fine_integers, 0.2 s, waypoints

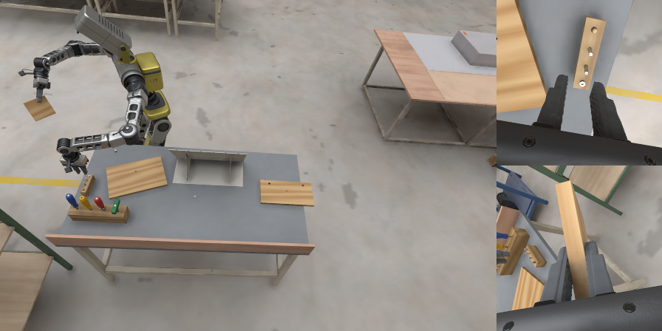R 557 -33 282, 40 66 -63, 38 -75 -55, 15. L 453 452 155, -1 -1 -100, 86 -50 0, 26. Base. Camera 187 1572 1437, -35 -50 -79, -88 46 10
55674,-3309,28235,-23375,-2883,-6886,1540,45290,45182,15540,27222,15651,-170,2567,0,0,0

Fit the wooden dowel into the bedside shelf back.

55676,-3318,28255,-23358,-2883,-6898,102,46323,46478,14321,24703,19491,-46,2567,-26,0,-1
